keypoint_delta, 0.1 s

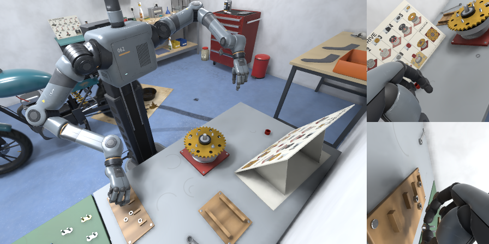R -290 632 278, -32 74 -59, 73 -20 -66, 2, tips 17 32 108, 25 58 109, 6 45 67, -13 41 60. L 270 484 855, 0 100 0, -18 0 98, 36, tips 17 -10 124, 27 -82 125, 6 -44 75, -13 -40 67. Base. Camera 668, -4 66 75, 100 6 0

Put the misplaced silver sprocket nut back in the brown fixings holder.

R500505500504499496498501502t501505498i500496498m500500500r500500500 L500500500501500496499500505t500500500i500500500m500500500r500500500 B500500500
